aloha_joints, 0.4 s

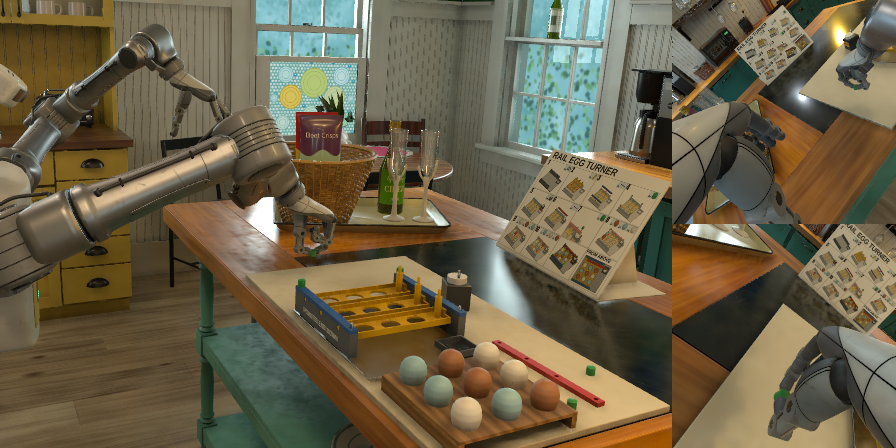R joints 111 33 -104 97 71 -60 96, 711 50 67, 1 0 -100, 100 1 1, 0, tips 18 38 122, 19 63 123, 7 47 72, -11 45 64. L joints 69 88 -22 117 100 -90 32, 543 361 295, 0 0 -100, -94 34 0, 104, tips 9 10 133, 25 -112 135, 6 -113 135, -11 -113 131. Torso joints 570. Base. Camera 55 -1334 561, 44 86 -27, 89 -44 4
[1.197, 1.540, -0.382, 2.039, 1.745, -1.576, 0.552, 1.00, 0.009, 0.010, 0.133, 0.025, -0.112, 0.135, 0.006, -0.113, 0.135, -0.011, -0.113, 0.131, 1.940, 0.570, -1.814, 1.695, 1.237, -1.054, 1.683, 0.00, 0.018, 0.038, 0.122, 0.019, 0.063, 0.123, 0.007, 0.047, 0.072, -0.011, 0.045, 0.064, 0.570, 0.000, 0.000, 0.000]

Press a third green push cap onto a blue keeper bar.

[1.198, 1.539, -0.382, 2.038, 1.744, -1.577, 0.552, 1.00, 0.009, 0.010, 0.133, 0.025, -0.112, 0.135, 0.006, -0.113, 0.135, -0.011, -0.113, 0.131, 1.974, 0.796, -1.824, 1.899, 1.230, -1.057, 1.653, 0.00, 0.021, 0.067, 0.108, 0.024, 0.037, 0.107, 0.007, 0.048, 0.068, -0.011, 0.045, 0.061, 0.570, 0.000, 0.000, 0.000]
